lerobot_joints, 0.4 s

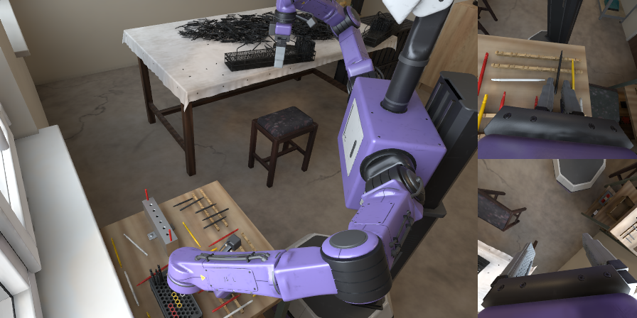R joints 154 64 64 112 4 -144 105, 369 -281 335, 0 0 -100, 0 100 0, 94. L joints 128 62 22 91 -2 -111 76, 373 375 30, -57 -41 -71, -59 81 0, 18. Torso joints 602. Camera 358 795 789, 9 -75 -65, -99 -16 4
{"right_j1.pos": 154.1, "right_j2.pos": 64.0, "right_j3.pos": 64.5, "right_j4.pos": 111.6, "right_j5.pos": 4.3, "right_j6.pos": -144.1, "right_j7.pos": 105.3, "right_grip.pos": 100, "left_j1.pos": 128.2, "left_j2.pos": 61.8, "left_j3.pos": 22.0, "left_j4.pos": 90.5, "left_j5.pos": -2.3, "left_j6.pos": -111.0, "left_j7.pos": 75.5, "left_grip.pos": 19, "t1.pos": 601.7}

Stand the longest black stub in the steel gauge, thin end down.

{"right_j1.pos": 154.0, "right_j2.pos": 63.9, "right_j3.pos": 64.5, "right_j4.pos": 111.5, "right_j5.pos": 4.3, "right_j6.pos": -144.0, "right_j7.pos": 105.3, "right_grip.pos": 100, "left_j1.pos": 126.0, "left_j2.pos": 61.3, "left_j3.pos": 22.4, "left_j4.pos": 89.8, "left_j5.pos": -3.4, "left_j6.pos": -109.0, "left_j7.pos": 73.5, "left_grip.pos": 19, "t1.pos": 601.7}
